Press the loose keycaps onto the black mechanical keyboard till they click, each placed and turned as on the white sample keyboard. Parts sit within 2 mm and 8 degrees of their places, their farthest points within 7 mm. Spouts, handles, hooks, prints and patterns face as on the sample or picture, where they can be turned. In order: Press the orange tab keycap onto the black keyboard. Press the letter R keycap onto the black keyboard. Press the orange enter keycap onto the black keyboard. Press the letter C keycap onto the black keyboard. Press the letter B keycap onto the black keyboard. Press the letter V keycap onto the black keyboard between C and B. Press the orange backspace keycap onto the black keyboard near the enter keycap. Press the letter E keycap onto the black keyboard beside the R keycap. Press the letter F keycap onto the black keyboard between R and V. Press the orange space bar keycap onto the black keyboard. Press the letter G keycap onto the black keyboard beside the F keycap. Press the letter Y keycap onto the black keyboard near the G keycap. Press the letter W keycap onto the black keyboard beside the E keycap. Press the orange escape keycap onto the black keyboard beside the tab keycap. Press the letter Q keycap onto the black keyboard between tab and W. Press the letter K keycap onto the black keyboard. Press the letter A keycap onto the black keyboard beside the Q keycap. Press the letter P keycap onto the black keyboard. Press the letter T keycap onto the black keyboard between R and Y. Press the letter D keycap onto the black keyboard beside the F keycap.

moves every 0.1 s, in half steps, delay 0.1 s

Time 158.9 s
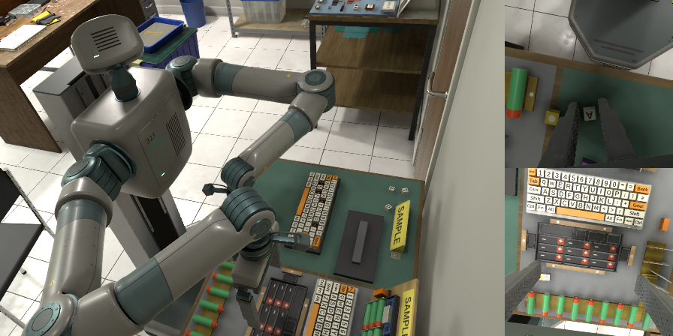C544 R482693351500600500466500406128e408644314 L462742421489599500500500600026e523663485

hold
hold
L498498502500500500485
hold
hold
hold
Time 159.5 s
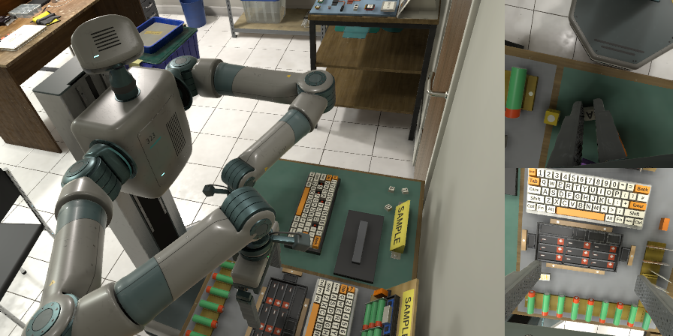C544 R482693351500600500466500406128e408644314 L462742421489599500500500600014e523663485

L498490504
L500472504
L513450513500502500500
L533432526500504500500
L560436548500510500500
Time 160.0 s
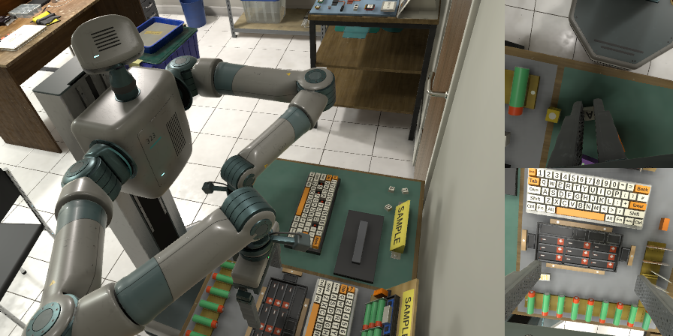C544 R482693351500600500466500406128e408644314 L462740421489599500500500600014e523661485

L586450565500512500500
L602472579500516500500
L610486586500516500500e529492630
L615496588500518500500
L615498588500516498500
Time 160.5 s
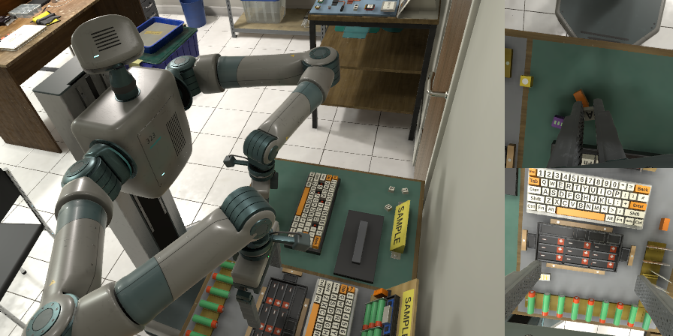C544 R482693351500600500466500406128e408644314 L479729433489599501509500600014e529656506

L615500588502516498500
L615500588502516498500
L615500588502518500500
L612500586500518500500e494506605
L604502579500518500500
